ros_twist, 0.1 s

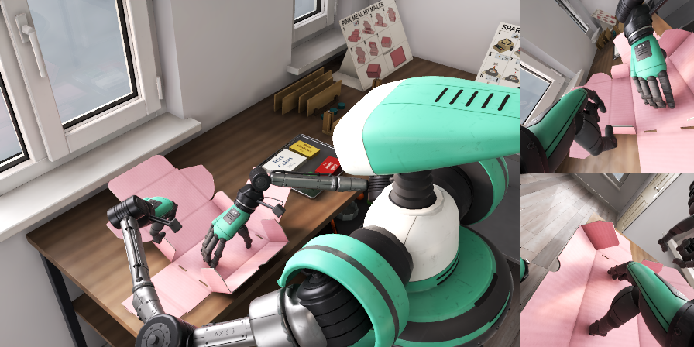R 496 2 15, 2 3 -100, 19 98 4, 96, tips 15 -13 122, 21 106 124, 3 103 125, -13 107 121, -28 104 102. L 608 113 113, 14 -12 -98, -37 92 -17, 14, tips 16 -26 107, 17 -69 108, 7 -43 69, -10 -40 61, -21 -40 55. Base. Camera -190 661 998, 53 -60 -60, -75 -66 -1

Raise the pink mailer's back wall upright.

right_twist: {linear: {x: 0.000, y: 0.000, z: 0.000}, angular: {x: 0.00, y: 0.00, z: 0.00}}
right_gripper: {position: 0.086}
right_thumb: {thumb_x: 0.000, thumb_y: 0.000, thumb_z: 0.000}
right_index: {index_x: 0.000, index_y: 0.000, index_z: 0.000}
right_middle: {middle_x: 0.007, middle_y: 0.013, middle_z: 0.001}
right_ring: {ring_x: 0.000, ring_y: 0.000, ring_z: 0.000}
right_little: {little_x: 0.000, little_y: 0.000, little_z: 0.000}
left_twist: {linear: {x: -0.046, y: -0.010, z: 0.008}, angular: {x: -0.72, y: 0.85, z: 0.78}}
left_gripper: {position: 0.034}
left_thumb: {thumb_x: -0.011, thumb_y: 0.000, thumb_z: 0.040}
left_index: {index_x: -0.005, index_y: -0.033, index_z: 0.038}
left_middle: {middle_x: 0.000, middle_y: 0.000, middle_z: 0.000}
left_ring: {ring_x: 0.001, ring_y: 0.002, ring_z: 0.010}
left_little: {little_x: 0.000, little_y: 0.000, little_z: 0.000}
cmd_vel: {linear: {x: 0.000, y: 0.000}, angular: {z: 0.00}}
